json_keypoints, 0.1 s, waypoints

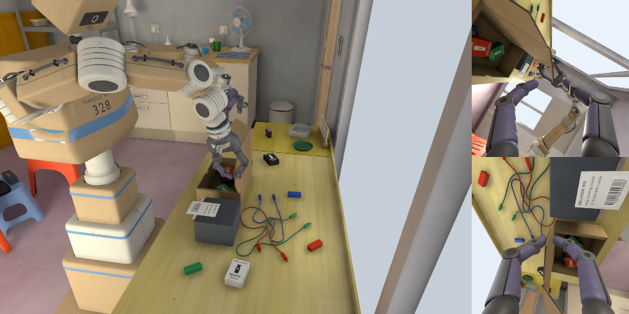R 545 -166 163, 22 18 -96, -98 7 -21, 8, tips 0 -13 146, 0 12 146. L 505 95 240, 33 -91 -23, 54 -2 84, 39, tips 0 28 146, 0 -28 147. Base. Camera 671 -916 633, -14 87 -48, 99 16 0
{"right": {"points": [518.5, -187.3, 277.9, 558.0, -166.7, 165.6, 531.0, -164.7, 159.9], "thumb": [0.0, -12.7, 145.9], "index": [0.0, 11.5, 146.2]}, "left": {"points": [465.3, 204.9, 267.7, 521.1, 94.7, 264.8, 489.3, 95.8, 214.9], "thumb": [0.0, 28.2, 145.8], "index": [0.0, -27.7, 146.6]}, "base": [0.0, 0.0, 0.000]}

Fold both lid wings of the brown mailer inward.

{"right": {"points": [517.8, -186.5, 278.3, 557.2, -166.8, 165.9, 530.3, -164.8, 160.2], "thumb": [0.0, -12.2, 145.9], "index": [0.0, 12.2, 147.0]}, "left": {"points": [469.3, 210.9, 292.3, 536.1, 113.0, 256.7, 493.9, 118.3, 213.9], "thumb": [0.0, 28.3, 145.6], "index": [0.0, -28.9, 146.4]}}
